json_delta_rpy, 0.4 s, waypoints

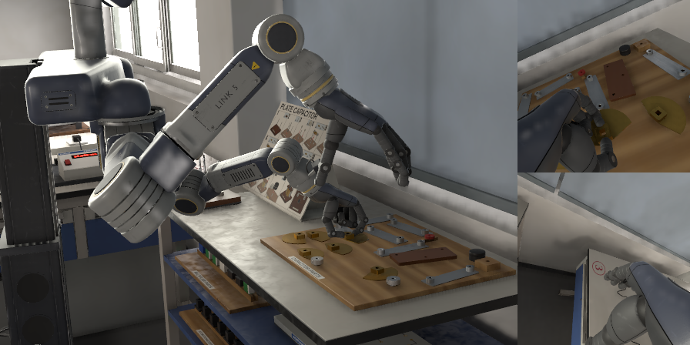R 401 -492 358, 0 0 -100, 97 -26 0, 96, tips 15 -12 123, 21 106 124, 4 106 125, -13 107 122, -28 104 102. L 567 63 65, 6 -30 -95, -98 -19 0, 8, tips 18 -30 107, 18 -63 108, 7 -44 64, -10 -41 57, -22 -42 52. Base. Camera 22 -1565 651, 20 95 -24, 97 -22 -5

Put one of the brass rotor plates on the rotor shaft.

{"right": {"position": {"x": -0.3, "y": 0.4, "z": 0.3}, "rotation": {"roll": -0.1, "pitch": 0.0, "yaw": 0.0}, "thumb": {"thumb_x": 0.0, "thumb_y": 0.1, "thumb_z": 0.0}}, "left": {"position": {"x": -31.4, "y": 87.7, "z": 27.1}, "rotation": {"roll": -0.1, "pitch": 0.2, "yaw": 10.6}, "grip": 0.00, "thumb": {"thumb_x": 0.8, "thumb_y": -5.9, "thumb_z": -2.8}, "index": {"index_x": 1.3, "index_y": 8.4, "index_z": -4.0}, "middle": {"middle_x": 0.0, "middle_y": -0.7, "middle_z": -1.2}, "ring": {"ring_x": -0.8, "ring_y": -0.7, "ring_z": -0.6}, "little": {"little_x": 0.2, "little_y": -0.7, "little_z": -1.4}}}
